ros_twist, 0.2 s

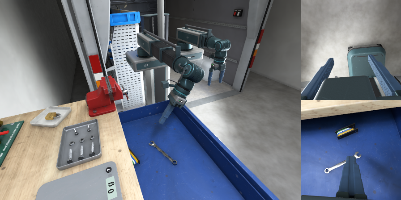R 712 -329 904, 0 -56 -83, -98 17 -12, 0. L 461 169 864, 0 0 -100, 0 -100 0, 80. Camera 1159 -522 1341, -79 26 -56, 35 94 -5

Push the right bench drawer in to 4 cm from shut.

right_twist: {linear: {x: 0.086, y: 0.222, z: -0.018}, angular: {x: 0.14, y: 0.10, z: 0.25}}
right_gripper: {position: 0.000}
left_twist: {linear: {x: 0.000, y: 0.000, z: 0.000}, angular: {x: 0.00, y: 0.00, z: 0.00}}
left_gripper: {position: 0.080}
